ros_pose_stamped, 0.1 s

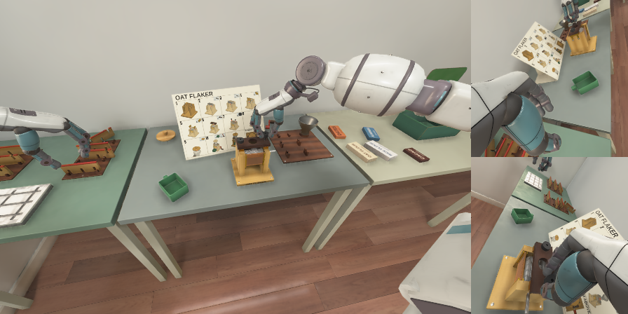R 648 -435 181, 0 0 -100, 65 76 0, 17, tips 21 38 153, 30 72 155, 5 77 154. L 791 182 224, 0 0 -100, -33 95 0, 48, tips 21 -24 153, 30 -92 155, 6 -92 154. Base. Head -30 41. Camera 211 -42 564, 65 -38 -66, -51 -86 0
right_pose: {position: {x: 0.6480, y: -0.4351, z: 0.1811}, orientation: {x: -0.343, y: -0.939, z: 0.002, w: 0.000}}
right_gripper: {position: 0.0166}
right_thumb: {thumb_x: 0.0209, thumb_y: 0.0376, thumb_z: 0.1532}
right_index: {index_x: 0.0297, index_y: 0.0722, index_z: 0.1551}
right_middle: {middle_x: 0.0055, middle_y: 0.0771, middle_z: 0.1544}
left_pose: {position: {x: 0.7913, y: 0.1818, z: 0.2241}, orientation: {x: 0.166, y: -0.986, z: 0.000, w: 0.001}}
left_gripper: {position: 0.0476}
left_thumb: {thumb_x: 0.0210, thumb_y: -0.0237, thumb_z: 0.1534}
left_index: {index_x: 0.0296, index_y: -0.0916, index_z: 0.1550}
left_middle: {middle_x: 0.0061, middle_y: -0.0918, middle_z: 0.1544}
base: {forward: 0.0000, left: 0.0000, turn_left: 0.000}
head: {pan: -0.531, tilt: 0.722}

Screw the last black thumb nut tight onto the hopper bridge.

right_pose: {position: {x: 0.6463, y: -0.4340, z: 0.1731}, orientation: {x: -0.343, y: -0.939, z: 0.001, w: 0.000}}
right_gripper: {position: 0.0016}
right_thumb: {thumb_x: 0.0216, thumb_y: 0.0500, thumb_z: 0.1501}
right_index: {index_x: 0.0291, index_y: 0.0654, index_z: 0.1530}
right_middle: {middle_x: 0.0061, middle_y: 0.0711, middle_z: 0.1527}
left_pose: {position: {x: 0.7910, y: 0.1816, z: 0.2240}, orientation: {x: 0.166, y: -0.986, z: 0.000, w: 0.001}}
left_thumb: {thumb_x: 0.0209, thumb_y: -0.0237, thumb_z: 0.1534}
left_index: {index_x: 0.0296, index_y: -0.0919, index_z: 0.1547}
left_middle: {middle_x: 0.0060, middle_y: -0.0911, middle_z: 0.1540}
base: {forward: -0.0001, left: -0.0001, turn_left: 0.000}
